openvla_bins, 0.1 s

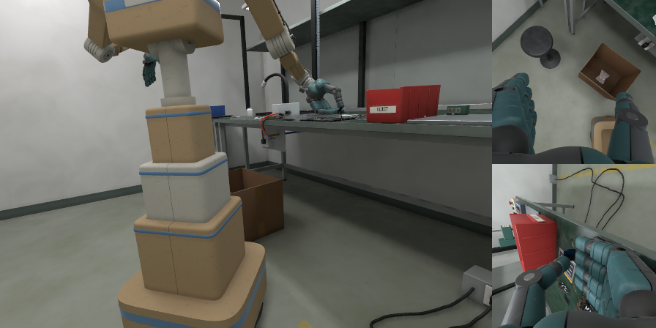R 418 -261 1198, 52 70 -48, -32 69 65, 8, tips 0 -21 181, 43 13 184, 14 13 184, -14 13 184, -43 13 184. L -525 -534 1623, 20 77 60, 95 0 -31, 156, tips 0 97 180, 43 -93 183, 14 -93 183, -14 -93 183, -43 -93 183. Camera 858, -7 -97 -22

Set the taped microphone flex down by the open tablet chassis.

131 129 126 128 131 129 0 128 128 128 128 128 128 128 128 128 128 128 128 128 128 128 128 128 128 128 128 128 255 128 128 128 128 128 128 128 128 128 128 128 128 128 128 128
